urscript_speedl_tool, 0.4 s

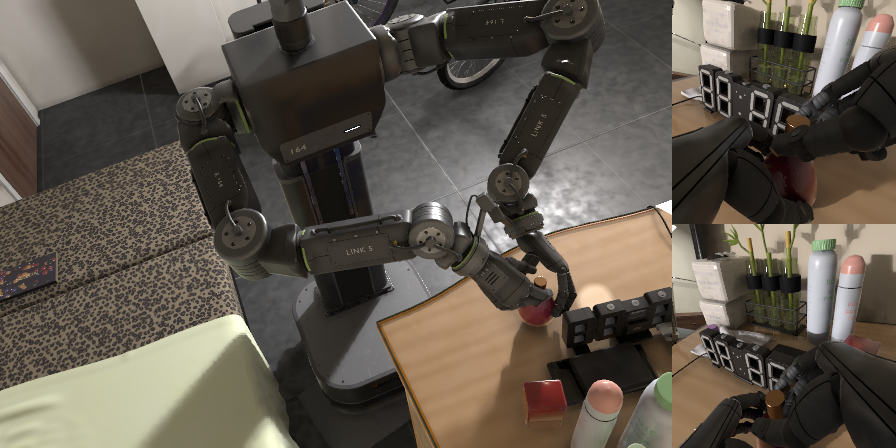R 172 821 529, 63 72 29, 38 3 -92, 19, tips 19 13 104, 17 57 104, 4 33 92, -8 27 59, -16 27 61. L 173 881 533, -35 68 -65, -88 0 47, 52, tips 13 -9 105, 18 -72 105, 4 -75 105, -10 -71 102, -23 -69 92. Camera 917, -14 75 64, 98 18 0

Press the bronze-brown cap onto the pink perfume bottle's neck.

speedl(in_tool([0.000, 0.000, 0.000, 0.00, 0.00, 0.00]), a=5) # right
rq_move(188) # right
set_thumb([-0.010, 0.018, 0.004]) # right
set_index([0.001, 0.014, 0.000]) # right
set_middle([0.000, 0.000, 0.000]) # right
set_ring([0.000, 0.000, 0.000]) # right
set_little([0.000, 0.000, 0.000]) # right
speedl(in_tool([0.000, 0.000, 0.000, 0.00, 0.00, 0.00]), a=5) # left
rq_move(137) # left
set_thumb([0.000, 0.000, 0.000]) # left
set_index([0.000, 0.000, 0.000]) # left
set_middle([0.000, 0.000, 0.000]) # left
set_ring([0.000, 0.000, 0.000]) # left
set_little([0.000, 0.000, 0.000]) # left
